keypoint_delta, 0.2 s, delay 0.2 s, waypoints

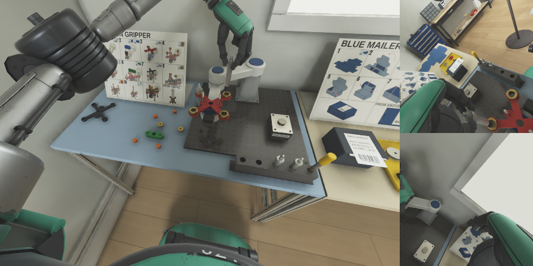R 289 -17 289, 1 100 0, 19 0 98, 96, tips 15 -12 123, 21 106 124, 4 106 125, -13 107 122, -28 104 102. L 84 218 419, 0 100 0, -85 0 52, 13, tips 15 -31 124, 25 -58 126, 6 -59 125, -10 -43 56, -22 -42 51. Base. Head 11 45. Camera 481, -2 80 60, 100 3 0

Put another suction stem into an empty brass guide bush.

R501500500498500500498500500 L501511498511500493489500506t502488497i498509497m500503499r500501500l500500501 B500500500
